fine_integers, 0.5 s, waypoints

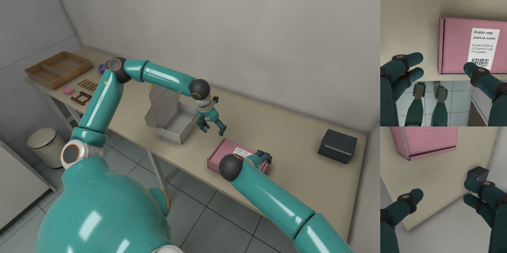R 486 -190 206, 67 -6 -74, 74 20 64, 55, tips 0 -37 146, 12 35 147, -12 35 147. L 515 63 203, 20 -7 -98, 19 -98 11, 55, tips 0 36 146, 12 -35 146, -12 -35 146. Base. Camera 74 -355 855, 43 56 -71, 73 -68 -10
48625,-19034,20583,15940,19110,5467,5484,0,-3663,14565,1151,3534,14677,-1152,3528,14653,51470,6275,20289,30252,3090,2909,5451,0,3634,14568,1151,-3517,14640,-1151,-3537,14645,0,0,0

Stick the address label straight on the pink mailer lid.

done
